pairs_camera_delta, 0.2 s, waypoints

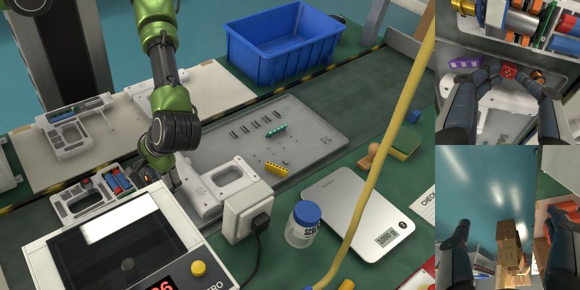R -811 -197 801, -31 75 58, 45 66 -60, 126, tips 0 -75 146, 12 74 147, -12 74 147. L -132 97 863, -2 70 71, -72 -51 48, 20, tips 0 20 145, 12 -18 147, -12 -16 147. Base. Camera 1469, 4 -69 -72

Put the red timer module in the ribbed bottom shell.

L: position x=+0 y=+0 z=+0 grip=-3 thumb thumb_x=+0 thumb_y=-2 thumb_z=+0 index index_x=+0 index_y=+2 index_z=+0 middle middle_x=+0 middle_y=+1 middle_z=-1
